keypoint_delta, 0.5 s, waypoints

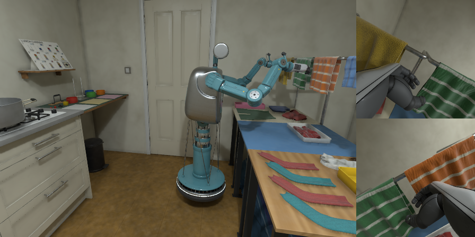R 849 74 1364, 61 34 71, 76 0 -65, 32, tips 15 23 125, 21 70 125, 4 70 126. L 906 67 1661, 31 34 -89, -94 0 -33, 31, tips 15 -24 124, 21 -71 125, 4 -70 125. Base. Camera 1322, 0 29 96, 100 0 0

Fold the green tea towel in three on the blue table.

R539499519516499489505499490t500500500i500500501m500500500 L542501471491500498500500499t500500500i500500500m500500500 B500500500
